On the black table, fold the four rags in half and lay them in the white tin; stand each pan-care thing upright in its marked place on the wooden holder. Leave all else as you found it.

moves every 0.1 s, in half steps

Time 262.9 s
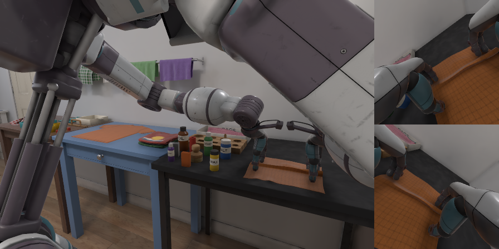C513 R611584417501600502549498587062t521517653i530599654m506599654e577543281 L570585440500600502452502413064t521485653i530400654m506400655e461520479

R500506500
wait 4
Lt500501500
hold
hold
Rt500503500i500497500m500497500 Lt500497500i500503501m500504500
Rt500505500i500495500m500495500 L500504500t500495500i500505501m500506500
Li500505500
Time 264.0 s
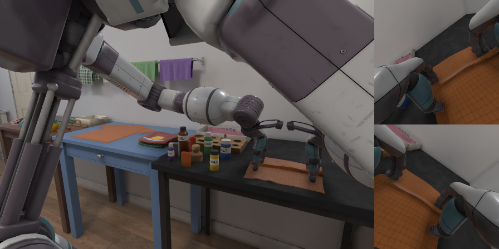C513 R611585416501600501549498587058t521518653i530596654m506596654e577543281 L570584440500600501452501413059t521483653i530403655m506404655e461520479

Rt500505500i500495500m500495500 Lt500495500i500506500m500506500
R501504501i500495500m500495500 Li500506500m500506500
Rt500505500i500495500m500495500 Lt500495500i500506500m500506500
Rt500505500i500495500m500495500 L500504503i500506500m500506500
Rt500506500i500496500m500495500 Lt500494500i500506500m500506500
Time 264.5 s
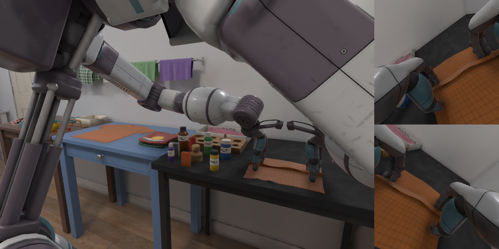C513 R611584416500600501549499587050t521519653i530589654m506589654e577543281 L570584440500600501452501413050t521483654i530412655m506412655e461520479

Ri500496500m500495500 Lt500499500i500506500m500506500
Rt500506500i500495500m500495500 Li500506500m500506500
Rt500507499m500495500 Li500506500m500506500
Rt500507499i500495500m500495500 Li500506500m500506500
Rt500508499i500495500m500495500 Li500507499m500506499
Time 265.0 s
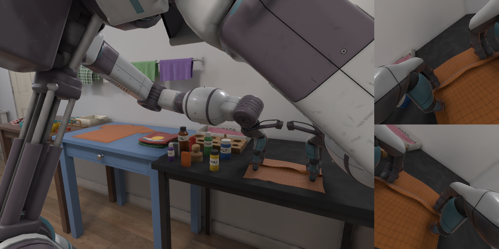C513 R611585416500600501549498587037t521524653i530582655m506581654e577543281 L570584440500600502452502412041t522483654i530422655m506422655e461520479

Rt500506500i500495500m500495500 Li500507499m500506499
Rt500506500i500495500m500495500 Li500506500m500506500
Rt500506500i500495500m500495500 Lm500505500
Rt500508500i500495500m500495500 Li500504500m500505500
Ri500495500m500495500 Li500506500m500506500
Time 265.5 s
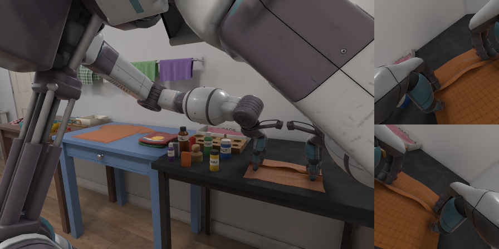C513 R611584416500600501549498587026t521527654i530574655m506573655e577543281 L570584440500600502452502412032t522483654i530430655m506431655e461520479

Rt500509500i500495500m500495500 Li500506500m500505500
Rt500510499i500495500m500495500 Li500506500m500506500
R501504501t501511499i500495500m500495500 Li500506499m500506499
Rt501510499i500494500m500494500 L501506501t500490499i500502499m500501499
Rt500508500i500494500m500494500 Lt500485499i500504499m500501499
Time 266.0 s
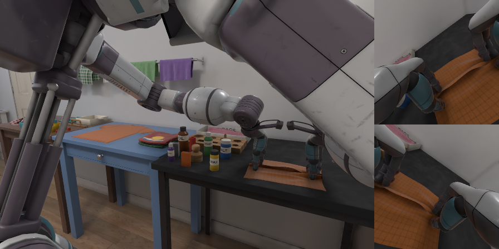C513 R611584417501600502549498587008t521537654i530566655m506565655e577543281 L570585440500600501452501413024t521482654i530438654m506437654e461520479

Rt500507499i500494499m500494499 L499504501t501482498i500505498m500501499
Rt500508499i500495499 Lt501484498m500503499
Rt500508499 Lt500489498i500505498m500504499
Rt500508500m500499500 Lt500493499
R503506500t500509499 Lt500495500m500503500
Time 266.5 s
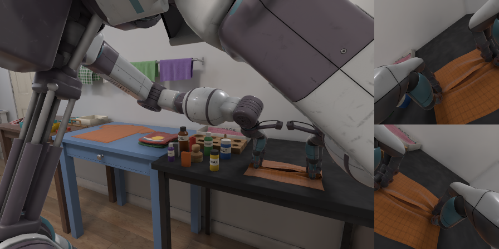C513 R611584416501600502549498587000t521541655i530562655m506561655e577543281 L570585440500600502452502413001t522464652i530444652m506441653e461520479

R503506500t500510499 L501504501t500496500
Rt500509497i500496498m500498499 Lt500496500
R501504501t501513497i500494498m500497499 Lt500496500
Rt501515495i500492497m500496498
Rt501514496 Lt500496499
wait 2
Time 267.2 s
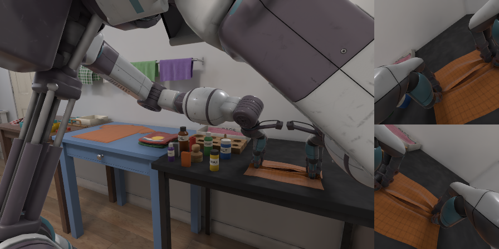C513 R611584417501600502549498587000t522543654i531562655m506560654e577543281 L570585440501600502452502413000t522462652i530443653m506442653e461520479

hold
hold
R501506501
hold
hold
Rt500515496i499491497 L501504501t500494499i499504499
Rt501521493i498488495m501495497 Lt500489497i499507497m500503498
Rt501523492i498486494 Lt500487496i499508496
hold
hold
Lt501488497
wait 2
R503502500 L500500500
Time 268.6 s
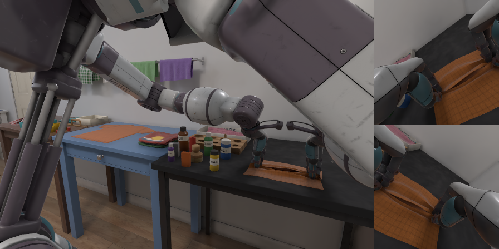C513 R611584417501600502549498587000t521544654i528562655m506560654e577543281 L570585440501600502452502412000t522460652i529442653m506444652e461520479

R503498500 L500496500
R501492501 L500490500
R501486501 L500484500
R500480500 L500480500
R499476501 L499476499
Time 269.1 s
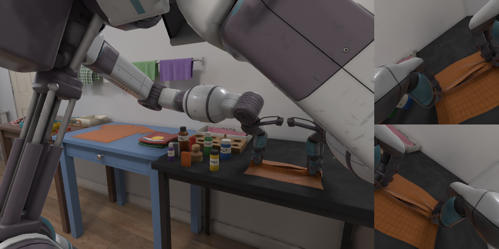C513 R611582417501600502549498587000t521544654i528562655m506560654e578543281 L570581440500600502452502412000t522460652i529442653m506444652e461520480

R499474501 L500474497
R500476503 L500476497e506486506
R501480501 L501480499
R501482501 L500482500
R500486500 L500486500
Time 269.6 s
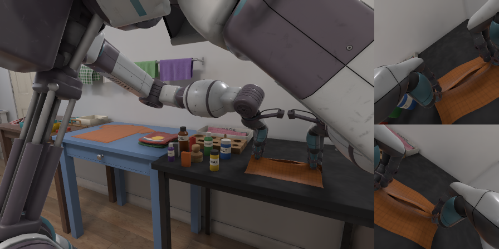C513 R611575417501600502549498587000t521544654i528562655m506560654e580541282 L570575440500600502452502413000t522460652i529442653m506444652e462517481

R500490500 L500490500
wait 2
L500500500
hold
R500498500 L500498500
R500490500 L500490500
